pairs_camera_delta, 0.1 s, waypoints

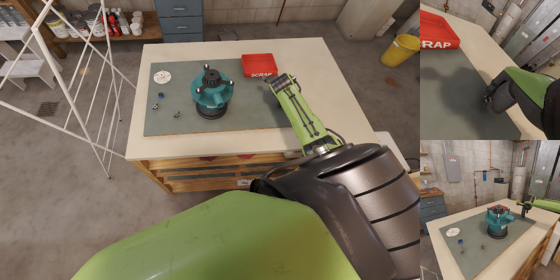R 342 -172 836, 3 43 90, 84 -50 21, 10, tips 14 32 125, 24 56 127, 6 58 126, -10 43 56. Base. Head -24 63. Camera 695, 0 -45 -89

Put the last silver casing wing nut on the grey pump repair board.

position x=+1 y=-4 z=-10 rotation rx=-0.1 ry=+0.6 rz=+0.0 grip=+7 thumb thumb_x=+0 thumb_y=-5 thumb_z=+0 index index_x=-1 index_y=+3 index_z=-1 middle middle_x=+0 middle_y=+3 middle_z=-1 ring ring_x=+0 ring_y=+0 ring_z=+0 | base forward=+0 left=+0 turn_left=+0.0 | head pan=+0.5 tilt=-0.2
